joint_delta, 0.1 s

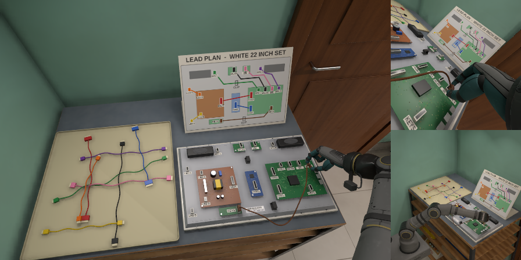R joints 33 43 -13 59 58 73 -71, 560 -243 931, 9 26 -96, 94 29 17, 6, tips 13 26 104, 13 52 105, 6 38 53. Torso joints 424. Base. Camera 258 172 1601, 58 -7 -81, -12 -99 0

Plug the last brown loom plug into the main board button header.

R527508502498517551583494t501510497i502490497m500500500
